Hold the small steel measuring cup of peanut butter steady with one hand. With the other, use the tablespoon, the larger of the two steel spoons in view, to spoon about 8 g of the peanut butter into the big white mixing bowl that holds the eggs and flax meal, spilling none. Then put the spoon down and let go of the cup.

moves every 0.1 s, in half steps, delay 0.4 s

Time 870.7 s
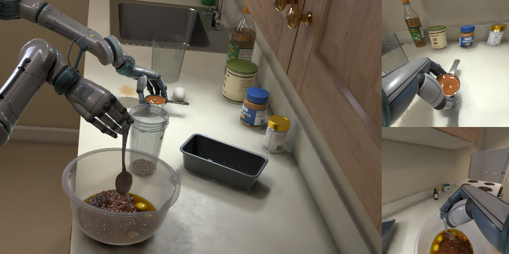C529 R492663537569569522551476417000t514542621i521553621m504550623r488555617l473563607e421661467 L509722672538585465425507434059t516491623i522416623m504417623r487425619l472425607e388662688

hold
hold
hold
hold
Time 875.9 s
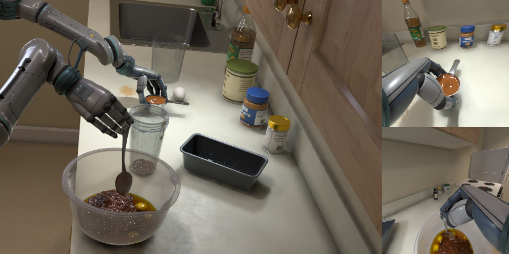C529 R492664537569569522551476417000t514542621i521553621m504550623r488555617l473563607e421661467 L509722672538585465425507434059t516491623i522416623m504417623r487425619l472425607e388662688

hold
hold
hold
hold
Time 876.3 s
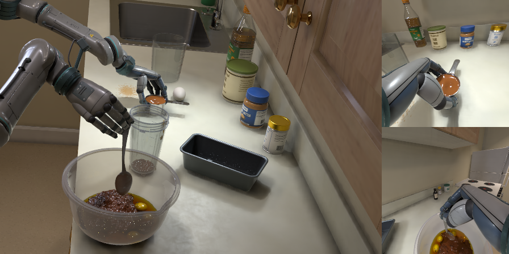C529 R492664537569569522551476417000t514542621i521553621m504550623r488555617l473563607e421661467 L509722672538585465425507434059t516491623i522416623m504417623r487425619l472425607e388662688

hold
hold
hold
hold
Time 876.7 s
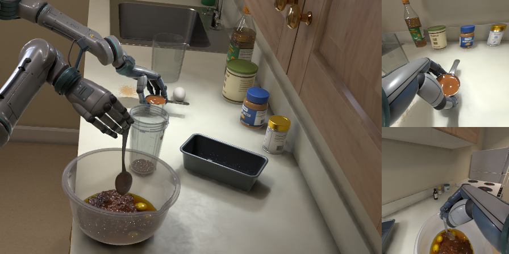C529 R492664537569569522551476417000t514542621i521553621m504550623r488555617l473563607e421661467 L509722672538585465425507434059t516491623i522416623m504417623r487425619l472425607e388662688

hold
hold
hold
hold
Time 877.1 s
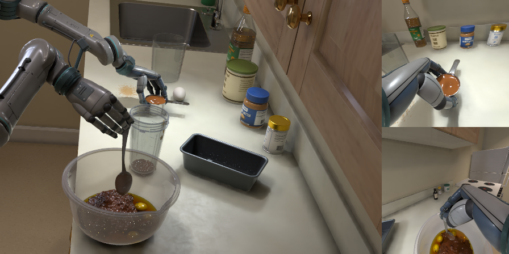C529 R492664537569569522551476417000t514542621i521553621m504550623r488555617l473563607e421661467 L509722672538585465425507434059t516491623i522416623m504417623r487425619l472425607e388662688

hold
hold
hold
hold
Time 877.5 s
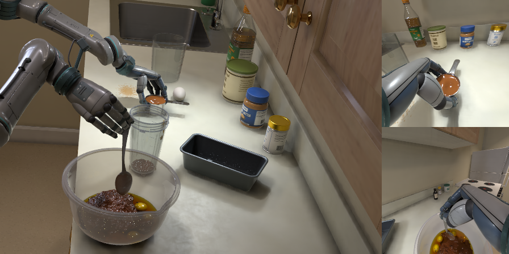C529 R492664537569569522551476417000t514542621i521553621m504550623r488555617l473563607e421661467 L509722672538585465425507434059t516491623i522416623m504417623r487425619l472425607e388662688

hold
hold
hold
hold
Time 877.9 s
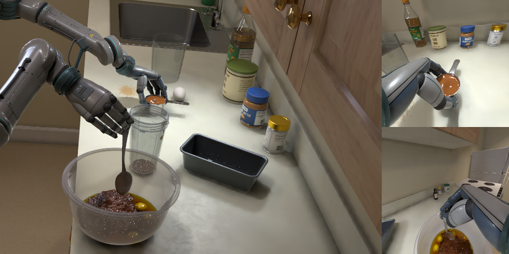C529 R492664537569569522551476417000t514542621i521553621m504550623r488555617l473563607e421661467 L509722672538585465425507434059t516491623i522416623m504417623r487425619l472425607e388662688

hold
hold
hold
hold
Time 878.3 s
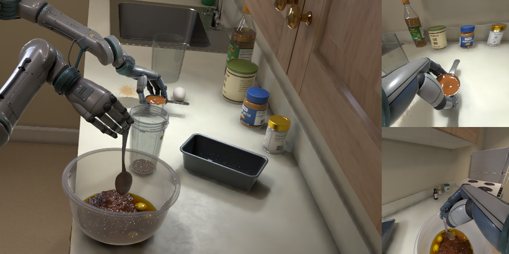C529 R492664537569569522551476417000t514542621i521553621m504550623r488555617l473563607e421661467 L509722672538585465425507434059t516491623i522416623m504417623r487425619l472425607e388662688

hold
hold
R500506487507506500500e498512493
R497510470513512502500
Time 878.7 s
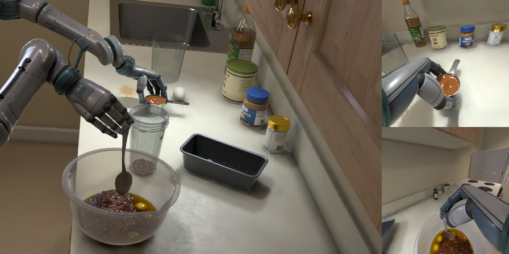C529 R492664537569569522551476417000t514542621i521553621m504550623r488555617l473563607e421661467 L509722672538585465425507434059t516491623i522416623m504417623r487425619l472425607e388662688

R495514456519516502500 Lt497491498i499511500m500503500r501502500
R493518445523520502500
R494520441528524503500
R493520442528524503500
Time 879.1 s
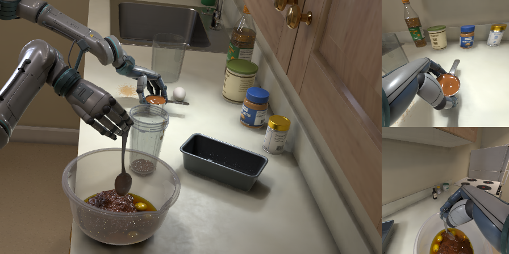C529 R492664535569568523548479415000t514542621i521553621m504550623r488555617l473563607e420662467 L509722672538585465425507434059t517491623i522416623m504417623r487425619l472425607e388662688

R493520442526524505500
R494518441525524503500
R494520441525524503500
R493520442526524505500
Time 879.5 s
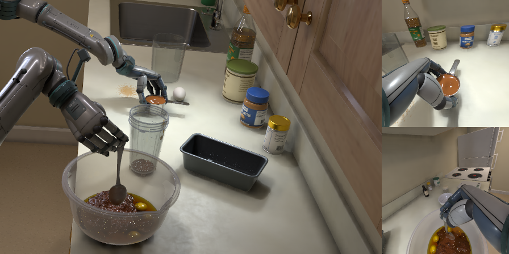C529 R490668523572565524535497406000t514542621i521553621m504550623r488555617l473563607e415666461 L509722672538585465425507434059t516491623i522416623m504417623r488425620l472425607e388662688

R493520442528524503500
R493520442526522502500
R493520442525522503500 Lt498492498i499511500
R495522446525522503500
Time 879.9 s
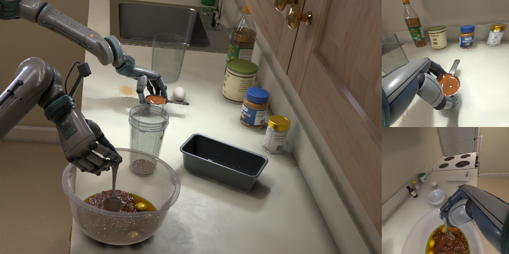C529 R489672510574563524517516403000t514542621i521553621m504550623r488555617l473563607e407670456 L509722672538585465425507434059t516491623i522416623m504417623r488425620l472425607e388662688

R496528465518516503500
R499532482512510501500
R500532497506506502500
R501532506502502501500
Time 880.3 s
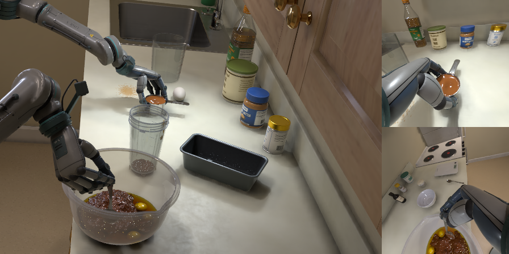C529 R488676498577560523500536407000t514542621i521553621m504550623r488555617l473563607e399673453 L509722672538585465425507434059t516491623i522416623m504417623r488425620l472425607e388662688

R503530510
R501526508
R501516506
hold
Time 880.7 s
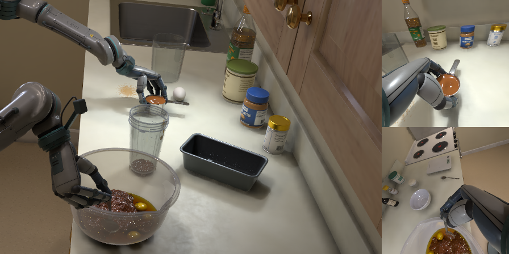C529 R487683494578559522493543410000t514542621i521553621m504550623r488555617l473563607e394675451 L509722672538585465425507434059t516491623i522416623m504417623r488425620l472425607e388662688

hold
hold
hold
hold
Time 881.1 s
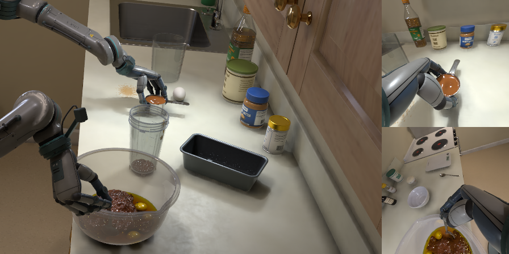C529 R488688496578559522494543410000t514542621i521553621m504550623r488555617l473563607e394676451 L509722672538585465425507434059t516491623i522416623m504417623r488425620l472425607e388662688

hold
hold
hold
hold
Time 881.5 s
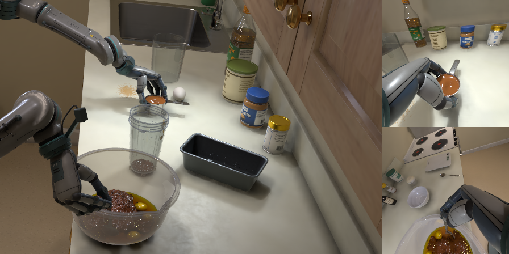C529 R488688496578559522494543410000t514542621i521553621m504550623r488555617l473563607e394676451 L509722672538585465425507434059t516491623i522416623m504417623r488425620l472425607e388662688

hold
Rt503535478i499482492
hold
hold
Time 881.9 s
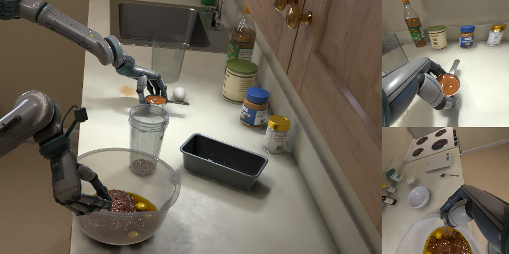C529 R488688496578559522494543410000t514542621i521553621m504550623r488555617l473563607e394676451 L509722672538585465425507434059t516491623i522416623m504417623r488425620l472425607e388662688

hold
hold
hold
hold
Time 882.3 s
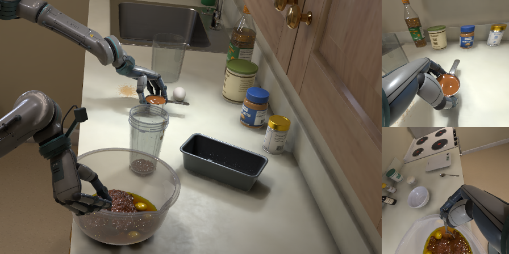C529 R488688496578559522494543410000t515542621i521553621m504550623r488555617l473563607e394676451 L509722672538585465425507434059t516491623i522416623m504417623r488425620l472425607e388662688

hold
hold
hold
hold
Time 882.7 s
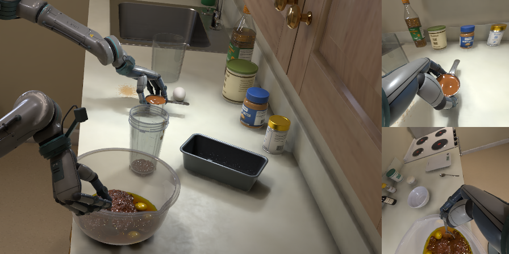C529 R488688496578559522494543410000t515542621i521553621m504550623r488555617l473563607e394676451 L509722672538585465425507434059t516491623i522416623m504417623r488425620l472425607e388662688

hold
hold
hold
hold
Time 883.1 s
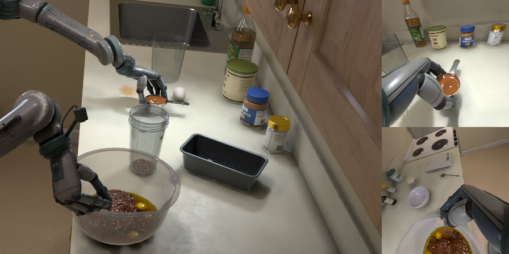C529 R488688496578559522494543410000t515542621i521553621m504550623r488555617l473563607e394676451 L509722672538585465425507434059t516491623i522416623m504417623r488425620l472425607e388662688

hold
hold
hold
hold
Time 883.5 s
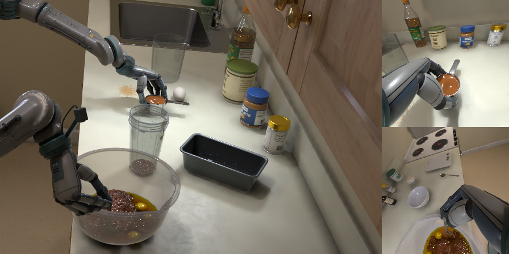C529 R488688496578559522494543410000t515542621i521553621m504550623r488555617l473563607e394676451 L509722672538585465425507434059t516491623i522416623m504417623r488425620l472425607e388662688

hold
Lt499492499r499502500
hold
hold
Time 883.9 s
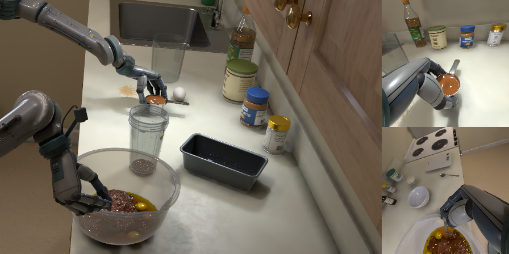C529 R488688496578559522494543410000t515542621i521553621m504550623r488555617l473563607e394676451 L509722672538585465425507434059t516491623i522416623m504417623r488425620l472425607e388662688

hold
Rt502527485i499487494m502484490 Lt499494499i500508500m500502500
Rt500510496i500495499m500494497 Lt500498500i500503500m500501500r500501500
Rt500499500i500501500m500501500r500501500l500501500 Lt500501500i500499500m500499500r500499500l500499500
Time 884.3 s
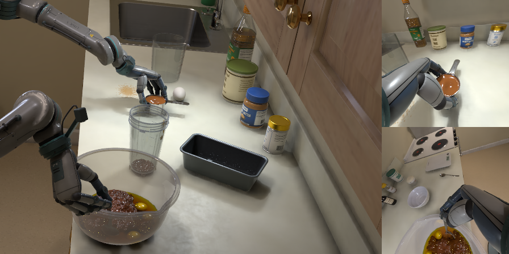C529 R488688496578559522494543410000t515542621i521553621m504550623r488555617l473563607e394676451 L509722672538585465425507434059t516491623i522416623m504417623r487426620l472425607e388662688

Rt500497500i500502501m501503500r500504500l500504500 Lt500503500i500497500m500497500r500496500l500496500
Rt500495500i500504501m501505500r500506500l500506500 Lt500505500i500495500m500494500r500494500l500494499
Rt500484499i500516501m500516499r500513502l500515500 Lt499515498i499485497m500484500r500479500l500480493
Rt500478499i500522501m500523499r499525502l499517498 Lt499518498i499480494m500481499r501472500l499477491
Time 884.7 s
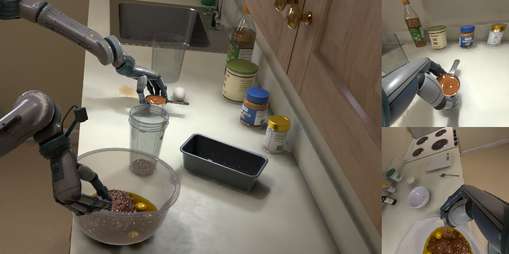C529 R488688496578559522494543410000t515541622i521555621m503551623r488555617l473563607e394676451 L509722672538585465425507434060t517492623i522416623m504417623r487426620l472425607e388662688

Rt500483500i500517500m500518499r499519502l499515498 Lt499512498i500487496m500485499
Ri500508500m500511499r500509500l500506499 Lt499504500i500496499
Rm500504500r500499500l500498500 Lm500498500l500498499
R500498500r500498500l500495501 L500496500
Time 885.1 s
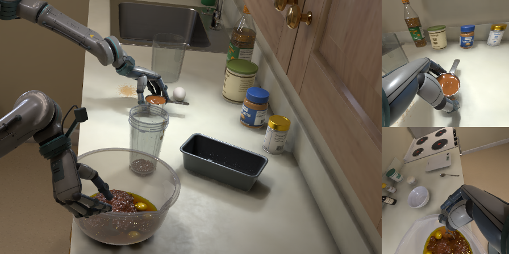C529 R488688496578559522494543410018t515530622i521565623m504563623r488565618l473574607e394676451 L509722672538585465425507434083t516503623i521404621m504405624r487411621l472410604e388662688

R496490495 L498486503
R494480488 L492472507
R491472486 L488460509
R490468483 L484454508e478500509
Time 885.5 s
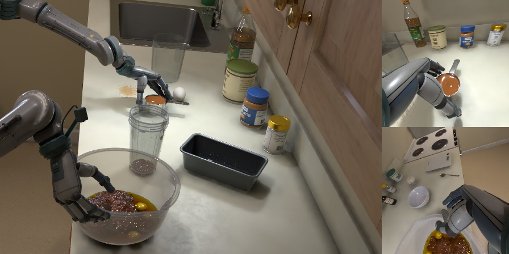C529 R488688496578559522494543410045t515518622i521578623m504578623r488578619l473582606e394676451 L509722672539585465425507434093t515511622i521396619m504395623r487394620l471398598e388662688

R489468482 L479452502
R488468476 L470452493
R483466465 L456448482
R479464455 L445450474
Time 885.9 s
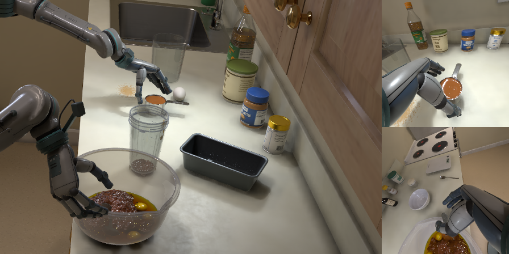C529 R486683493578559522494543410045t515517622i521578623m504578623r487578619l472579607e393676451 L507715674539585465425507434093t515510622i521396619m504395623r487394620l472398598e385660689

R475460449 L441450469
R477464451 L445454469
R484472461 L459464477
R490480473 L472476484
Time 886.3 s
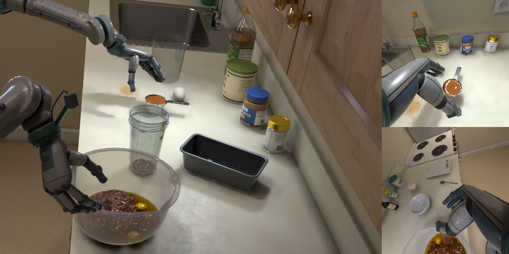C529 R483676487578559522494543410045t515517622i521578623m504578623r487578619l472579607e390676450 L499704672539585465425507434093t515510622i521397619m504395623r487394620l472398598e378660691

R497490488e492498501 L488490493
Re494496501 L497498498
L500500500
hold
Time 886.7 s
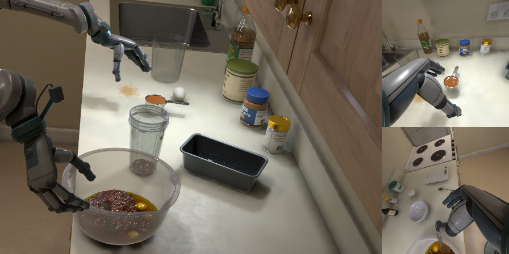C529 R479668477578559523494543410045t515517622i521578623m504578623r487578619l472579607e384678449 L489695666539585465425507434093t515510622i521397619m504395623r487394620l472398598e368662694

R500500500
hold
hold
hold
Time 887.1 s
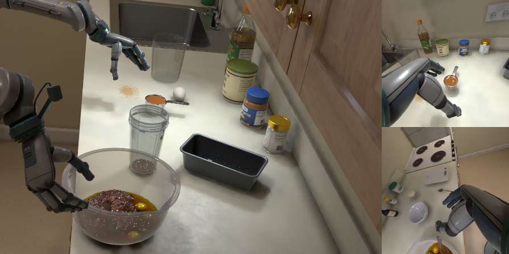C529 R478668476578559522494543410045t515517622i521578623m504578623r487578619l472579607e383677449 L487694665539585465425507434093t515510622i521397619m504395623r487394620l472398598e367662694

hold
hold
hold
hold
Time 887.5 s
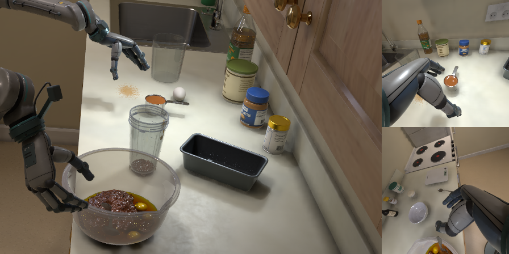C529 R478668476578559522494543410045t515517622i521578623m504578623r487578619l472579607e383677449 L487694665539585465425507434093t515510622i521397619m504395623r487394620l472398598e367662694

hold
hold
hold
hold
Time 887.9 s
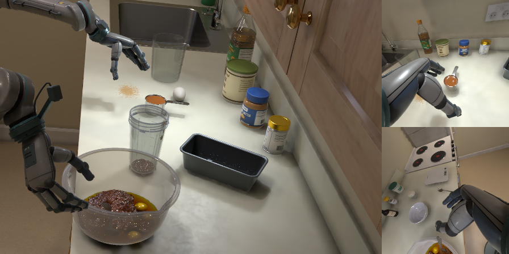C529 R478668476578559522494543410045t515517622i521578623m504578623r487578619l472579607e383677449 L487694665539585465425507434093t515510622i521397619m504395623r487394620l472398598e367662694

hold
hold
hold
hold
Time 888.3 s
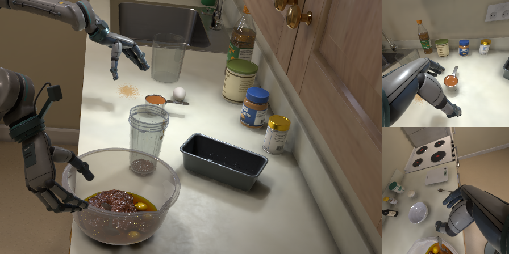C529 R478668476578559522494543410045t515517622i521578623m504578623r487578619l472579607e383677449 L487694665539585465425507434093t515510622i521397619m504395623r487394620l472398598e367662694

hold
hold
hold
hold
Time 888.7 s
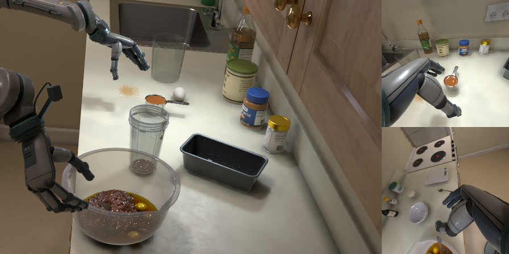C529 R478668476578559522494543410045t515517622i521578623m504578623r487578619l472579607e383677449 L487694665539585465425507434093t515510622i521397619m504395623r487394620l472398598e367662694

hold
hold
hold
hold
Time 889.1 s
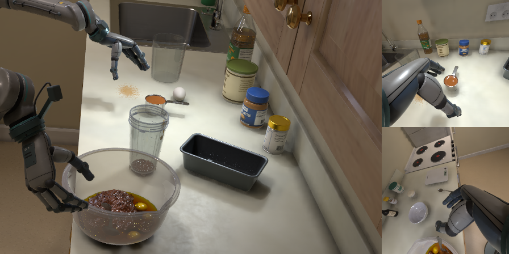C529 R478668476578559522494543410045t515517622i521578623m504578623r487578619l472579607e383677449 L487694665539585465425507434093t515510622i521397619m504395623r487394620l472398598e367662694

hold
hold
hold
hold
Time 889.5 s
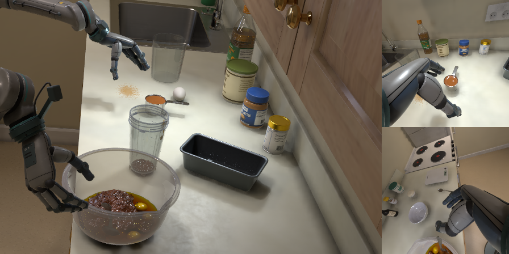C529 R478668476578559522494543410045t515517622i521578623m504578623r487578619l472579607e383677449 L487694665539585465425507434093t515510622i521397619m504395623r487394620l472398598e367662694

hold
hold
hold
hold
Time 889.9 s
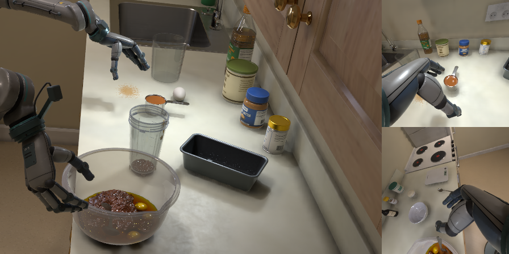C529 R478668476578559522494543410045t515517622i521578623m504578623r487578619l472579607e383677449 L487694665539585465425507434093t515510622i521397619m504395623r487394620l472398598e367662694

hold
hold
hold
hold
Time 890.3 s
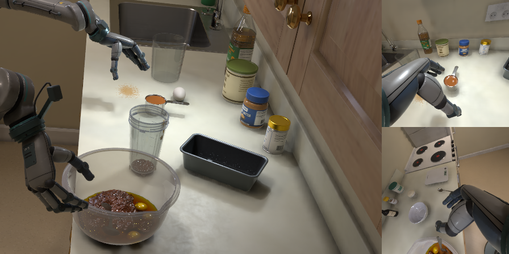C529 R478668476578559522494543410045t515517622i521578623m504578623r487578619l472579607e383677449 L487694665539585465425507434093t515510622i521397619m504395623r487394620l472398598e367662694

hold
hold
hold
hold
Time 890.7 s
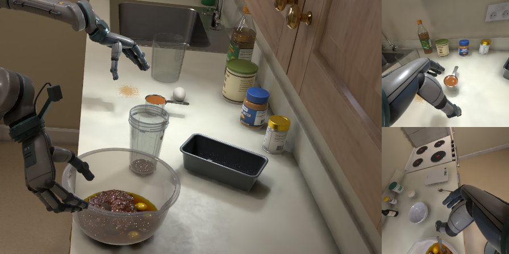C529 R478668476578559522494543410045t515517622i521578623m504578623r487578619l472579607e383677449 L487694665539585465425507434093t515510622i521397619m504395623r487394620l472398598e367662694

hold
hold
hold
hold
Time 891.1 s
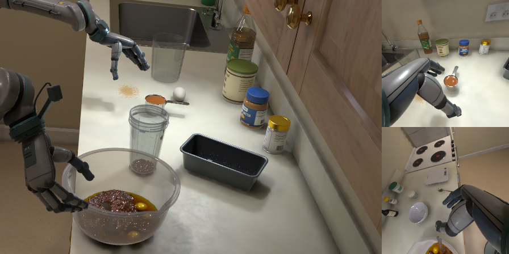C529 R478668476578559522494543410045t515517622i521578623m504578623r487578619l472579607e383677449 L487694665539585465425507434093t515510622i521397619m504395623r487394620l472398598e367662694

hold
hold
hold
hold
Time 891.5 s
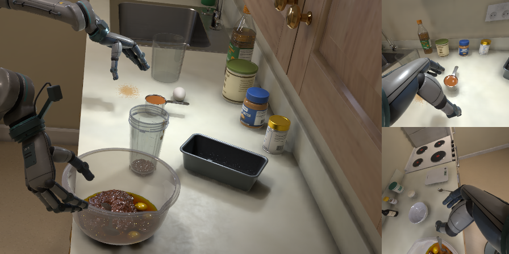C529 R478668476578559522494543410045t515517622i521578623m504578623r487578619l472579607e383677449 L487694665539585465425507434093t515510622i521397619m504395623r487394620l472398598e367662694

hold
hold
